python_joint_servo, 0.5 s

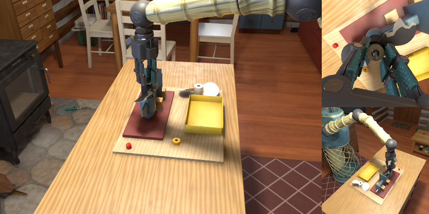R joints 120 0 -45 57 39 -75 25, 922 -520 200, 0 0 -100, -89 -46 0, 30. Torso joints 598. Camera 1005 481 720, -11 -83 -54, -99 14 -2
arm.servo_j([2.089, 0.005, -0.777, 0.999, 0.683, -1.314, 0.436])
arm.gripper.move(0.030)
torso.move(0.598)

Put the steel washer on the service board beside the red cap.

arm.servo_j([2.123, -0.017, -0.801, 0.978, 0.685, -1.376, 0.499])
arm.gripper.move(0.020)
torso.move(0.597)
